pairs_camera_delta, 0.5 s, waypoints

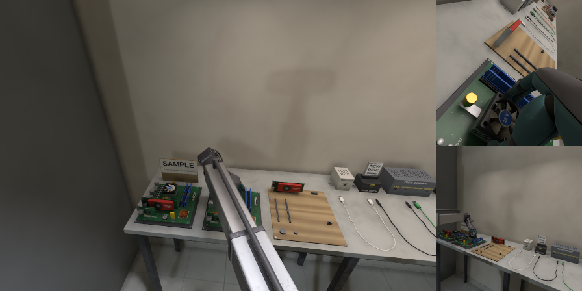R 64 224 1015, -1 86 51, 99 7 -9, 68, tips 15 5 122, 24 88 123, 7 88 123, -8 29 69, -17 31 60. Base. Camera 782, 0 -85 -52

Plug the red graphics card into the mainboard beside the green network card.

position x=+0 y=-10 z=-6 grip=+1 thumb thumb_x=+0 thumb_y=+0 thumb_z=+0 index index_x=+0 index_y=+0 index_z=+0 middle middle_x=+0 middle_y=+1 middle_z=+0 ring ring_x=-1 ring_y=+2 ring_z=+7 little little_x=-1 little_y=+1 little_z=+9 | base forward=+0 left=+0 turn_left=+0.0
